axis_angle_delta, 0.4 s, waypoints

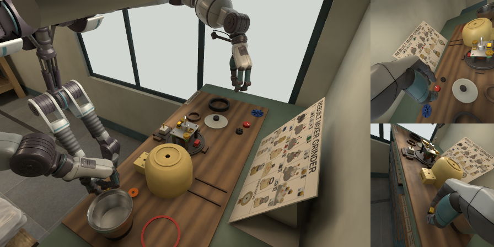R 587 -294 37, 0 0 -100, 69 73 -1, 15, tips 21 33 153, 23 83 155, 8 54 93. L 808 307 197, -1 1 -100, -72 70 1, 27, tips 21 -34 153, 34 -81 155, 9 -82 154. Base. Camera 1026 -508 629, -40 67 -62, 87 50 -2

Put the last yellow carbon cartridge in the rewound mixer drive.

right position: 0.0 0.0 0.0; rotation: 0.36 0.66 -0.66 0.1; gripper: 0.8; thumb: 0.0 0.5 0.0; index: 0.1 -0.6 0.0; middle: 0.0 0.0 0.0
left position: 0.0 -0.1 -0.1; gripper: 2.7; thumb: 0.0 0.0 0.1; index: 0.0 0.0 0.0; middle: 0.0 0.0 0.0
base: 0.0 0.0 0.0
